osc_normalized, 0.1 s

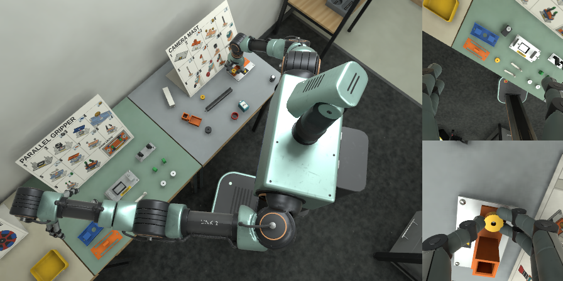R 285 -593 33, 0 0 -100, 97 -26 0, 14, tips 0 -17 144, 12 13 146, -12 14 146. L 694 318 408, 0 0 -100, 0 -100 0, 126, tips 0 75 145, 12 -74 147, -12 -74 147. Base. Camera 241 320 1434, 5 -33 -94, -97 -23 3

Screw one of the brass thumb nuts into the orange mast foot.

[-0.002, -0.001, -0.003, 0.001, 0.000, -0.112, 1.00, 0.000, -0.006, 0.003, 0.000, 0.007, 0.003, 0.000, 0.006, 0.003, 0.000, 0.000, 0.000, 0.000, 0.000, 0.000, -1.00, 0.000, 0.000, 0.000, 0.000, 0.000, 0.000, 0.000, 0.000, 0.000, 0.000, 0.000, 0.000]
